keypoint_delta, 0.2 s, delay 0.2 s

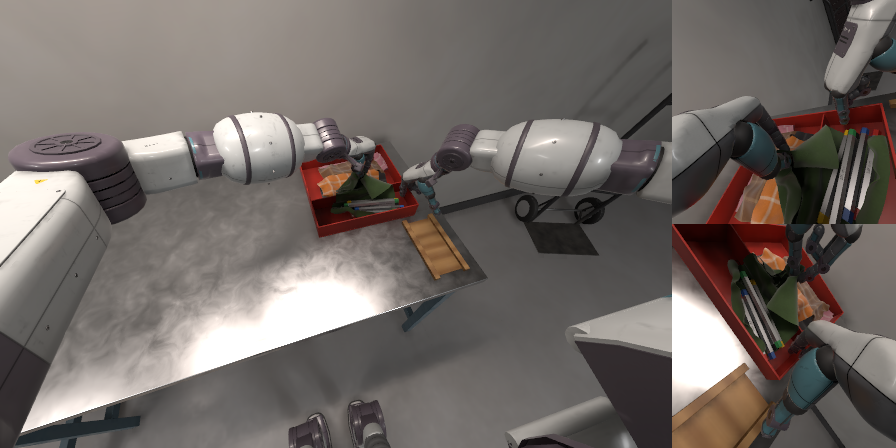R 277 607 528, 28 95 -14, -56 28 78, 85, tips 22 -14 152, 22 129 153, 8 54 93. L 92 559 623, 13 98 15, -61 20 -77, 0, tips 20 -48 151, 25 -66 153, 8 -56 79. Base. Head -14 54. Camera 673, 0 81 58, 100 0 0

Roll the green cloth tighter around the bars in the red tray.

R501508500499501501499501501t500500500i499500501m500500501 L500500500t505472488i505526488m500500500 B500500500 E501500
